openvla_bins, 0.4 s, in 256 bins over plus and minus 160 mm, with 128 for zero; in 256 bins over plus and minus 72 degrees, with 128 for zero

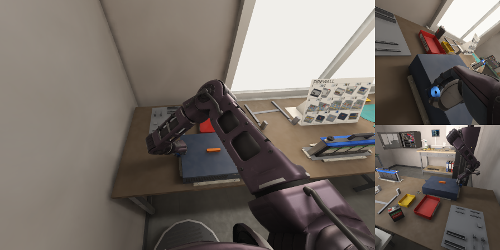R -43 137 642, 0 67 74, 82 -43 39, 17, tips 11 23 104, 21 53 106, 5 53 105, -8 34 48, -18 34 44. Base. Head -12 48. Camera 670, 0 -67 -74

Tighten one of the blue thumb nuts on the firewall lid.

128 128 128 128 142 144 8 128 128 128 128 128 128 128 128 128 127 129 127 128 129 127 128 128 128 128 128
